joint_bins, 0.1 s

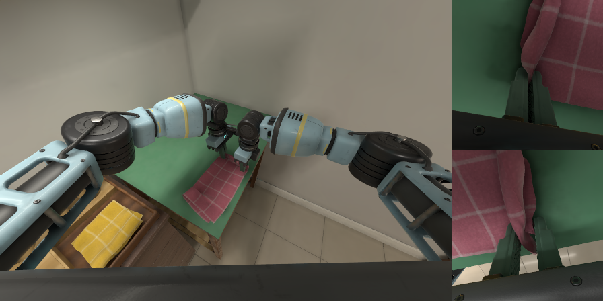R joints 101 20 -90 80 80 -83 3, 540 -80 13, -4 2 -100, 84 -55 -5, 17. L joints 111 1 -107 49 108 -72 -79, 595 1 23, -9 -14 -99, -83 56 0, 3. Torso joints 414. Base. Camera 187 -1 518, 66 -1 -75, -2 -100 0

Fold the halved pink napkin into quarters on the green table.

128 129 128 131 127 129 131 20 128 128 128 128 128 128 128 10 128 128 128 128
